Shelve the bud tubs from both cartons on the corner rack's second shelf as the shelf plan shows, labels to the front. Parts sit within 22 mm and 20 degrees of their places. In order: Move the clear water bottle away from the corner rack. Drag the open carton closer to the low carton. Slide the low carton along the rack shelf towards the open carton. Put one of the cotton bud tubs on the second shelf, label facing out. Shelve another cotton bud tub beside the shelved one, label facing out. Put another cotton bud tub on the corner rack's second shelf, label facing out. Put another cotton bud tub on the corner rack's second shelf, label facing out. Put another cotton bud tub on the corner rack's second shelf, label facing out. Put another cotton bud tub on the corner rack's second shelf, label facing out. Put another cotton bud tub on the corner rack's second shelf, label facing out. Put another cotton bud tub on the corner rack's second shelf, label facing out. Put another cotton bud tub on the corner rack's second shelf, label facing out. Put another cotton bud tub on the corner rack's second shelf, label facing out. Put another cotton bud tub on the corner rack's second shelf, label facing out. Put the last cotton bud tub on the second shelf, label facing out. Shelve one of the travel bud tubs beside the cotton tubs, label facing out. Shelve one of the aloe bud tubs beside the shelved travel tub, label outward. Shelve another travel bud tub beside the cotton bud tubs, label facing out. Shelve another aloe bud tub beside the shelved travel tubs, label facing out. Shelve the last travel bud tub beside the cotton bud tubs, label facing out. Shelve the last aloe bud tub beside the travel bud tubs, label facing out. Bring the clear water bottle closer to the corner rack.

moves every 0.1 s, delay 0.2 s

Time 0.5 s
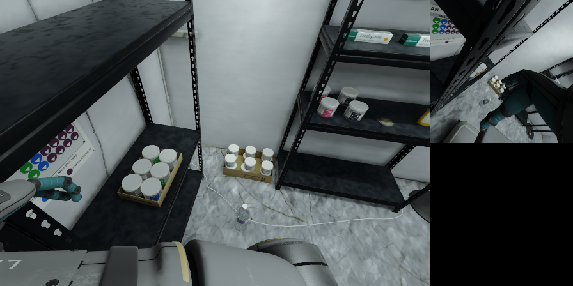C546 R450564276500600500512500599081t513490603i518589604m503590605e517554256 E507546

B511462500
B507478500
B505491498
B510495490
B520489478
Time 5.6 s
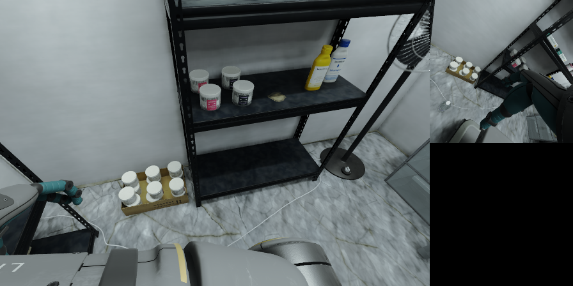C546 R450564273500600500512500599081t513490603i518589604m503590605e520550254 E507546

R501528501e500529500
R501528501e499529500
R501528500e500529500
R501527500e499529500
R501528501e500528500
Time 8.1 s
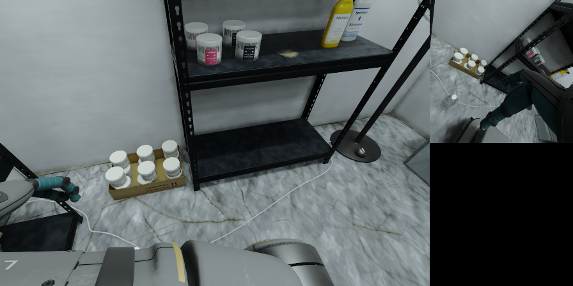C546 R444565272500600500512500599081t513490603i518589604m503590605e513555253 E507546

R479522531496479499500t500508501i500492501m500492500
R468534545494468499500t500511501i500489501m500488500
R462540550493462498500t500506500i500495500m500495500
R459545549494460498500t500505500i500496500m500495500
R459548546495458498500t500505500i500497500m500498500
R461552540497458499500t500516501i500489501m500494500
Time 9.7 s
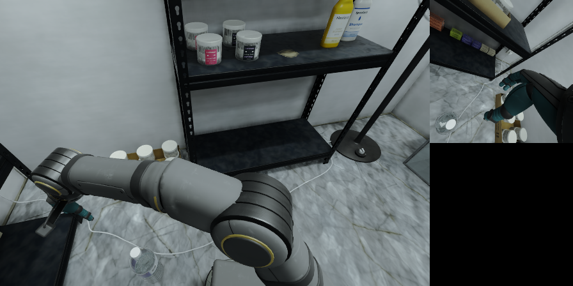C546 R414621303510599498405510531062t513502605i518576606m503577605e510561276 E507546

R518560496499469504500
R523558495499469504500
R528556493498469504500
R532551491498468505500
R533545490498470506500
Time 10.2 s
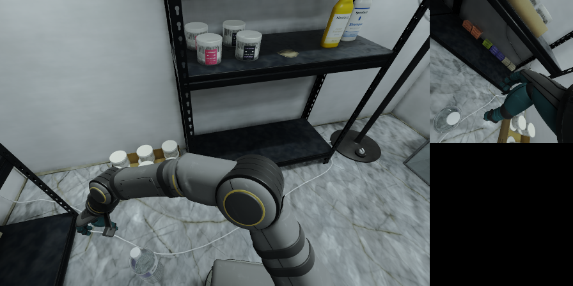C546 R419646302506600501401506488062t513502605i518576606m503577605e512568289 E507546

R525530492499478505500
R515516495
hold
hold
hold
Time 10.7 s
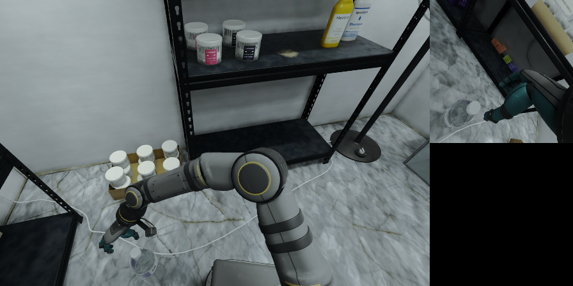C546 R430662299500600500411500454062t513502605i518576606m503577605e519577303 E507546

hold
hold
hold
R501498501
hold
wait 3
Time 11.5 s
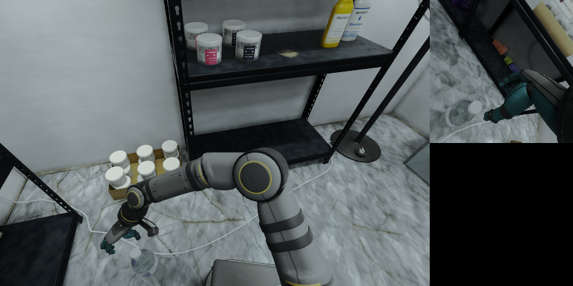C546 R430662299500600500412500453062t513502605i518576606m503577605e520577303 E507546

R501512500
R501524500
R502535501
R502538500
R502539501
R502537500
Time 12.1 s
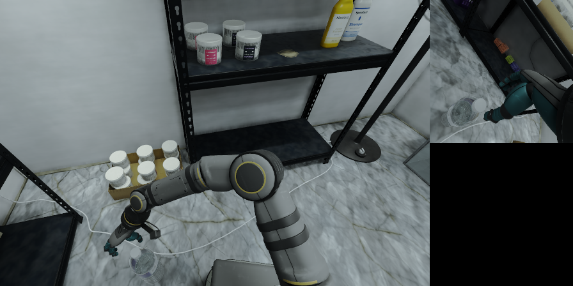C546 R431669299500600500412500453062t513502605i518576606m503577605e518580305 E507546

R502533500
R501527500
R501523500
R500521501
R501515500
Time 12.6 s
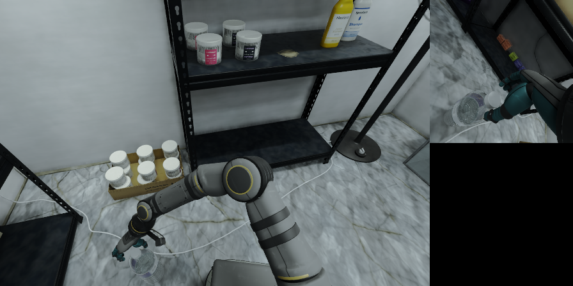C546 R431682299500600500412500453062t513502605i518576606m503577605e516588308 E507546

hold
hold
R500500500t500501500i500498500m500497500
Rt500503500i500496500m500495500
Ri500496500m500495500
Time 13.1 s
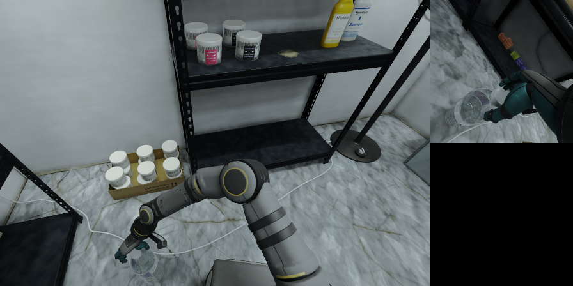C546 R431688299500600500412500453062t513502605i518576606m503577605e514592309 E507546

Rt500503500i500496500m500495500
Rt500503500i500496500m500495500
Rt500503500i500496500m500495500
Rt500503500i500495500m500495500
Rt500503500i500495500m500495500
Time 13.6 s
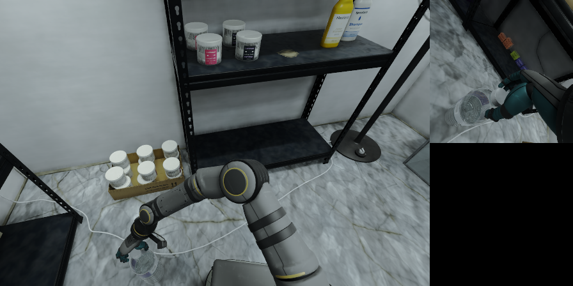C546 R431688299500600500412500453051t513506605i518570606m504569605e514592309 E507546

Rt500503500i500495500m500495500
Rt500503500i500495500m500495500
Rt500504500i500494500m500495500
Rt500504500i500494500m500495500
Rt500505500i500494500m500495500
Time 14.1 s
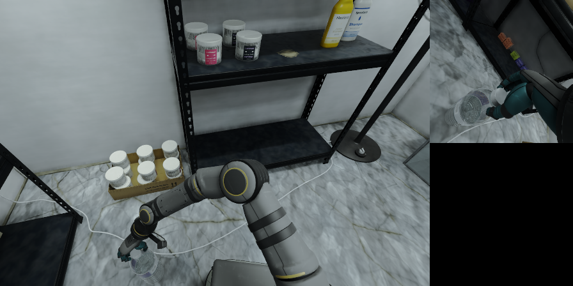C546 R431688299500600500412500453039t513510605i518563606m504561605e514592309 E507546

Rt500505500i500499500m500495500
Rt500505500m500494500
Rt500506500m500499500
Rt500506499i500494499m500497499
Rt501516496i500487497m500494497
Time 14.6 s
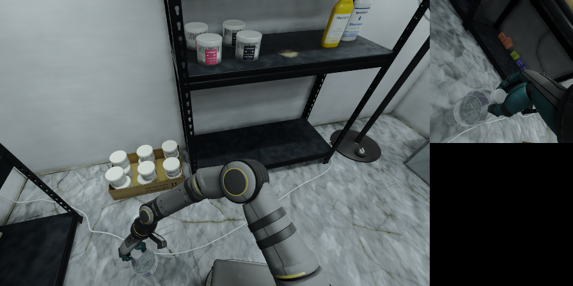C546 R431688299500600500412500453029t513516605i518559606m504556606e514592309 E507546

Rt502525492i499481494m500489495
Rt502519495i499487496m500491497
Rt502518495m501492497
hold
hold
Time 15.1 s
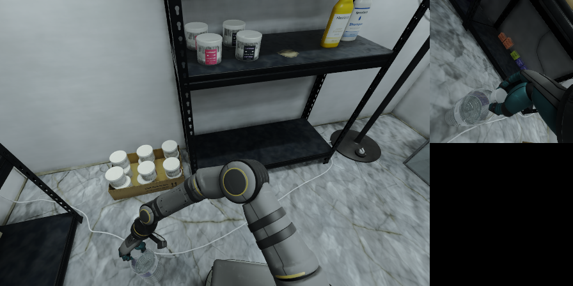C546 R431688299500600500412500453025t513518605i518556605m503556605e514592309 E507546

hold
R500491500
R501483500
R505477502
R511475504t501521494i499486496
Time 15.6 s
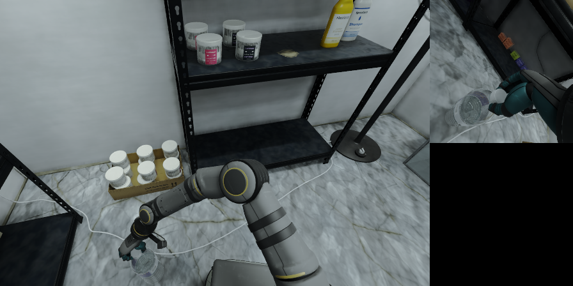C546 R431688299500600500412500453026t513518604i518556605m504556605e514592309 E507546

R521478508500501500500t502524493i499485495m500491496
R530485511500502500500t502526491i499483494m500490496
R537490514500503500500
R542495515500504500500
R549497518499504500500
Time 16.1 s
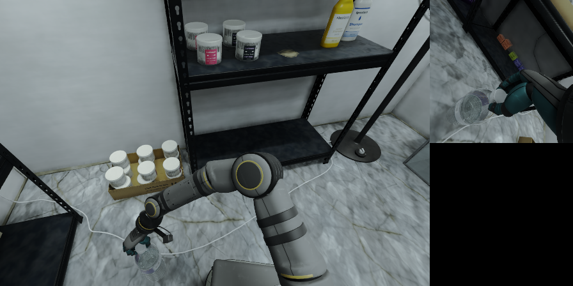C546 R438681302500600500411500454025t513518604i517556605m503555605e520586309 E507546

R555497520500504500500
R561497522500504500500
R563497523500505500500
R565497523500505499500
R566497523500505499500
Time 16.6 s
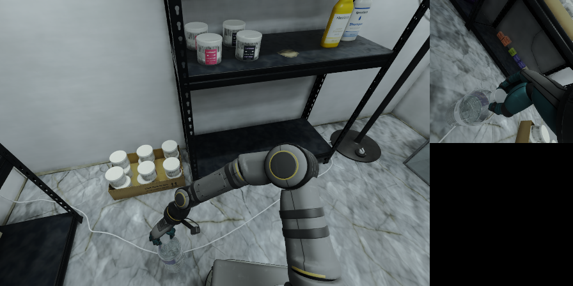C546 R458680309499600500409499460025t513519604i517556605m503555605e537583311 E507546

R566497523500505499500
R566497524500505500500
R565497524499505500500
R566498524499505500500
R566498523500505499500
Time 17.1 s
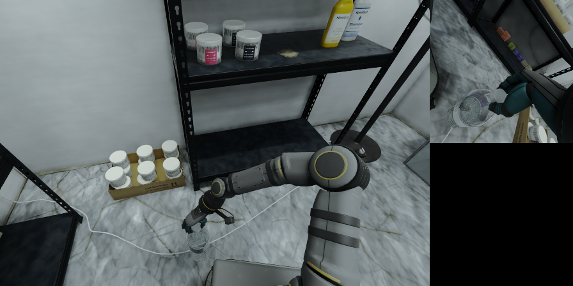C546 R481680318500600500406500465025t513519604i517556605m503556605e559581307 E507546

R566498524500505499500t501525492
R566497524500505499500
R566497524500505500500
R566497523500505500500
R565497523500505500500
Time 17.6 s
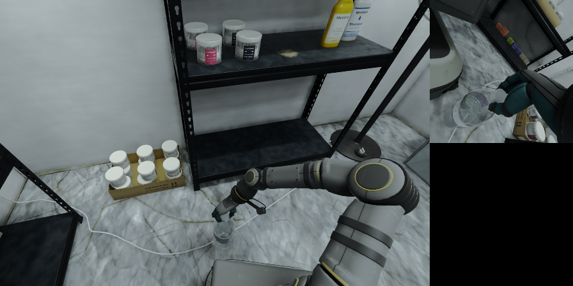C546 R509680328500600500404500473025t513518604i517556605m503556605e576582298 E507546

R565497524500505500500
R565497524500505499500
R566498524500505499500
R566498523500506499500
R566498524500506500500
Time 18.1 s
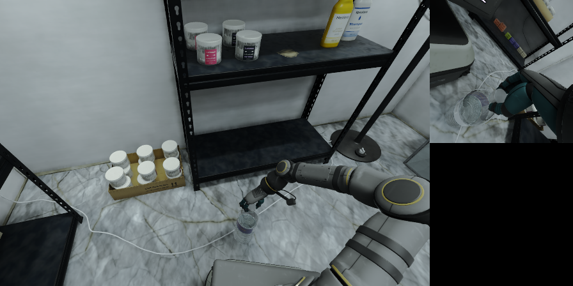C546 R535680337499600500402499479025t513518604i517556605m503556605e586585290 E507546

R565497524500505500500
R565497524500505500500
R565497523500505499500
R561497521500505499500
R556497520500505499500
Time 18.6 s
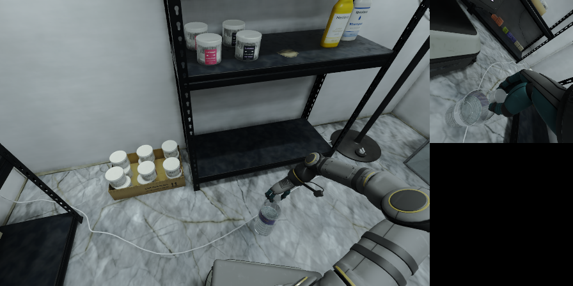C546 R561680347499600500401499487025t513518604i517556605m503556605e591591288 E507546

R549497517
R544498516500503500500
R540499515500503500500
R536502514501503500500t500525492
R527507510
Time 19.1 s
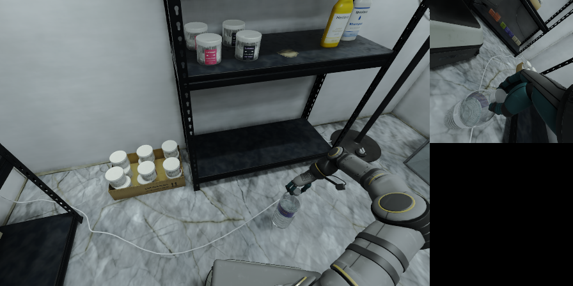C546 R582681354499600499400499492025t513518604i517556605m503556605e592599290 E507546

R517513506
R509516503500501499500
R503516501
R501510500
R500504500
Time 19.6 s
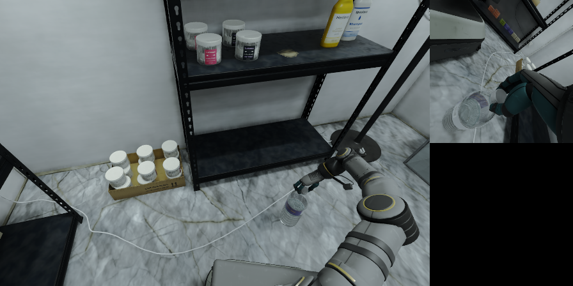C546 R590686357500600500400500495025t511519604i517556605m503556606e591608294 E507546

R500500500
Rt503525492m501489495
hold
hold
R500501500t501513497i500491498m500494498
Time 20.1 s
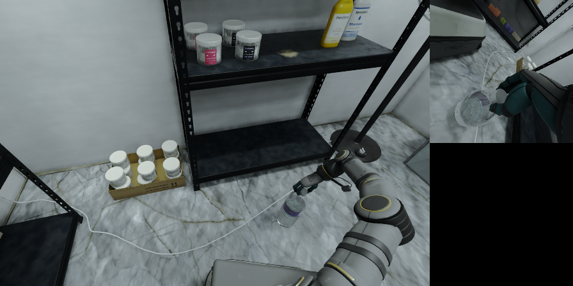C546 R591688357500600500400500495025t511518604i517556605m503556606e591610295 E507546

Rt499500500i500500501m500500501
Rt500499500i500501500m500501500
Rt500499500i500502500m500502500
Rt500499499i500502499m500502499
Rt500498500i500502500m500503500
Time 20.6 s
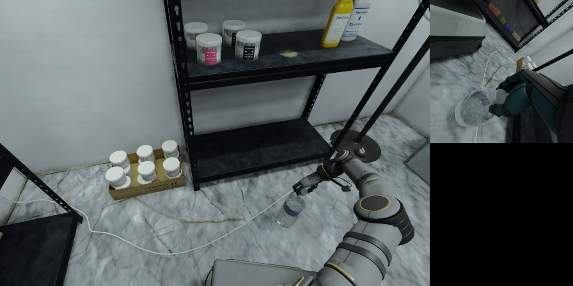C546 R591688357500600500400500495029t511516604i518558606m503557606e591610295 E507546

Rt501494500i500507500m500509500
Rt501490500i500512500m501516499
Rt501491500i500512500m501517498
R500499500t501494500m501508499
Rm500501500
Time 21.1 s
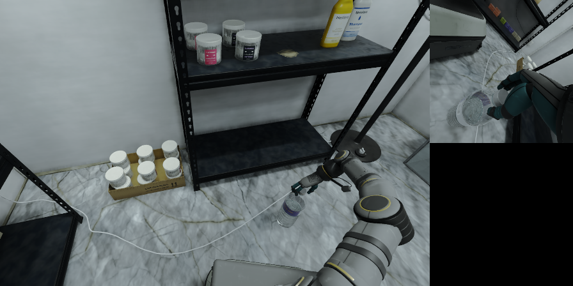C546 R591688357500600500400500495047t512509604i518568606m503570605e591610295 E507546

Rm500497501
R500491500
R500477500
R490463500500497499500
R473456501500491497500
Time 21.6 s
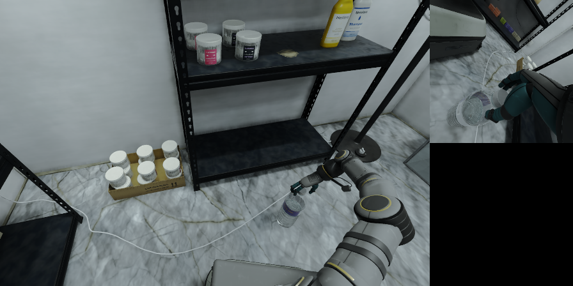C546 R591687357500600500400500495056t512505604i518573606m504574605e591610295 E507546

R451462502501483494500t500501501m500499500
R431477502501476492500
R417494502502472491500t500501500i500501500
R410506502503470491500t501508500i500497500m500498500
R409514501504469491500t500499500i500499500m500498500
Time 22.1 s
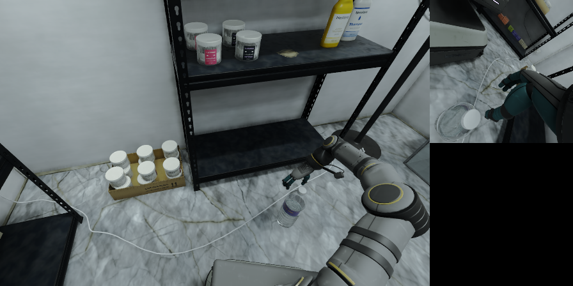C546 R576674358506600501403506477055t512506605i518573606m504573605e588597295 E507546

R410520501505469491500t500503500i500497500m500496500
R411524501506469492500t500503500i500496500m500495500
R411526501506470493500t500503500m500495500
R412528501507470493500t500503500i500496500m500495500
R412529500507470494500t500504500i500495500m500495500
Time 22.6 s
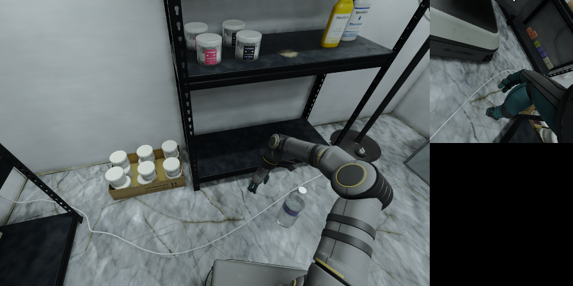C546 R541680359516598512422520441046t513510605i518569606m504568606e574592305 E507546

R413529500508470494500t500509500i500495500m500495500e442523525
R415529500509470495500t500504500i500494500m500494500
R423526500509473496500t500505500i500494500m500495500
R435522500508477497500t500505500i500494500m500496500
R454515500505484498500t500509498i500495499m500498499
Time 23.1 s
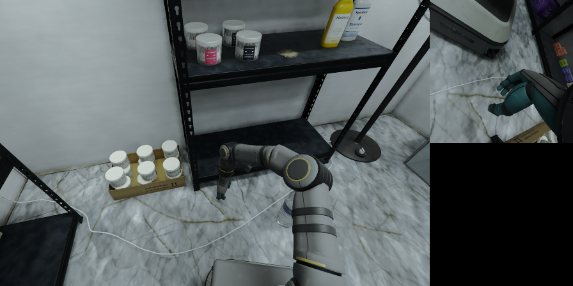C546 R507692360516594528454533417031t513517605i518562606m504560606e552599316 E507546

R473509500503491499500t500503500i500498500m500499500
Rt500501500
hold
hold
hold
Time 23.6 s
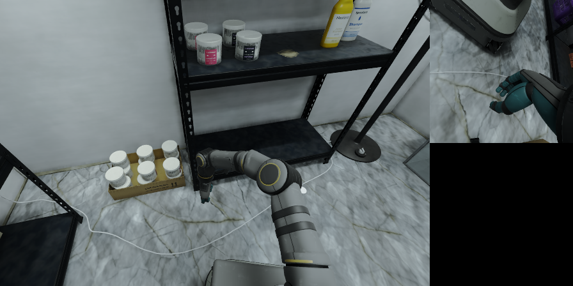C546 R492697361513592536471539413022t513522605i518557606m504557605e538605318 E507546

B501501501
B506506508
B515515521
B526527537
B535537549
B540543557
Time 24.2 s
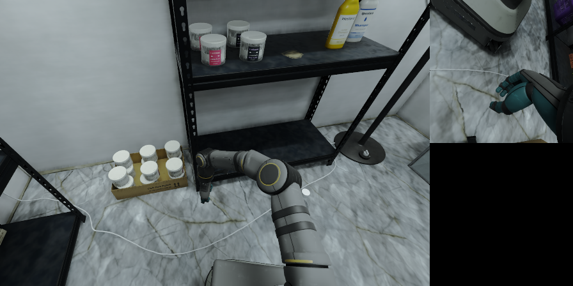C546 R489697362512592537471539412022t513522605i518557606m504557605e536606320 E507546

B541544559
B539541556
B533535547
B525525535
B513514519
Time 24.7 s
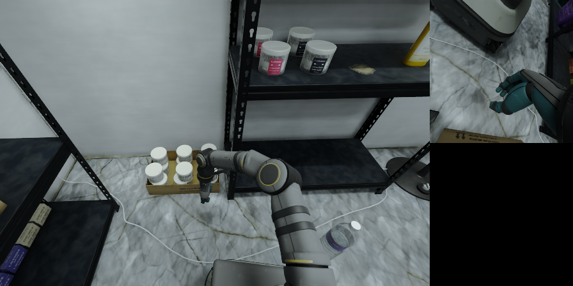C546 R485698360511592537474539412022t513522605i518557606m504557605e533607319 E507546

R501498500 B508504509
B513500509
B528500519
B542501529
B553502537
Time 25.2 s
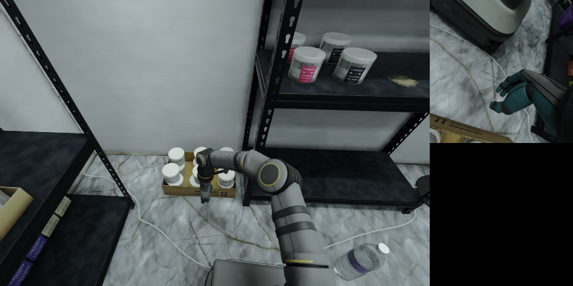C545 R495698366513592537470539413022t513522605i518557606m504557605e541606324 E507546

B561503542
B565504546
B566504547
B562504544
B556503539
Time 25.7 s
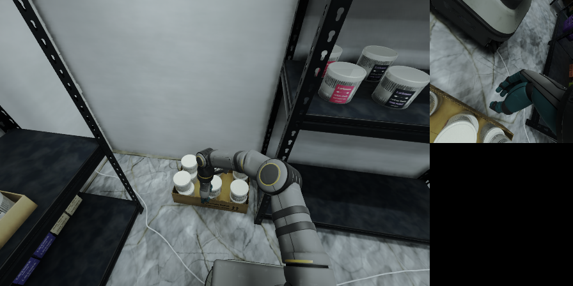C545 R492695366512592537471539413022t513522605i518557606m504557605e539604324 E507546

B546502533
B534501524
B520501514
hold
hold
